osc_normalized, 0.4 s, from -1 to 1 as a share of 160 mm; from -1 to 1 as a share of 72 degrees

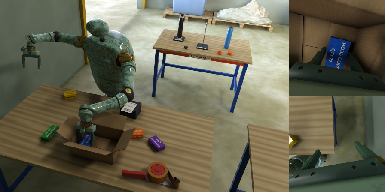R 504 -415 175, 33 24 -91, 56 -83 -1, 110. L 649 415 37, 14 6 -99, 42 -91 1, 67. Base. Camera 1293 1365 1149, -64 -52 -57, -65 76 5

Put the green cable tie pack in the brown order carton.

[0.000, 0.000, 0.000, 0.000, 0.000, 0.000, -1.00, -0.001, -0.012, 0.265, 0.000, 0.000, 0.000, -0.22, 0.000, 0.000, 0.000]
